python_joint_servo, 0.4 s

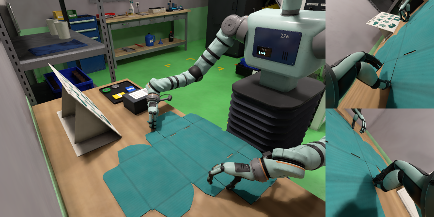R joints 29 26 -3 77 90 -63 -38, 584 -212 815, 28 30 -91, 61 68 41, 0, tips 11 34 103, 18 40 105, 3 41 105. L joints 30 25 -8 80 83 -59 -31, 590 178 825, 28 -28 -92, -63 67 -40, 46, tips 12 -9 104, 18 -68 105, 4 -68 105. Torso joints 252. Base. Camera 959 428 1355, -48 -71 -52, -81 58 -4
right.servo_j([0.500, 0.451, -0.059, 1.341, 1.568, -1.107, -0.662])
right.gripper.move(0.000)
right.move_thumb(0.011, 0.034, 0.103)
right.move_index(0.018, 0.040, 0.105)
right.move_middle(0.003, 0.041, 0.105)
left.servo_j([0.527, 0.435, -0.140, 1.392, 1.445, -1.035, -0.533])
left.gripper.move(0.046)
left.move_thumb(0.012, -0.009, 0.104)
left.move_index(0.018, -0.068, 0.105)
left.move_middle(0.004, -0.068, 0.105)
torso.move(0.252)
base.move(0.000, 0.000, 0.000)

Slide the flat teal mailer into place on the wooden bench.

right.servo_j([0.335, 0.500, -0.022, 1.539, 1.617, -1.155, -0.620])
right.move_thumb(0.012, 0.036, 0.102)
right.move_index(0.019, 0.041, 0.105)
right.move_middle(0.003, 0.040, 0.104)
left.servo_j([0.381, 0.423, -0.159, 1.619, 1.362, -1.054, -0.417])
left.gripper.move(0.050)
left.move_thumb(0.015, -0.006, 0.104)
left.move_middle(0.004, -0.069, 0.105)
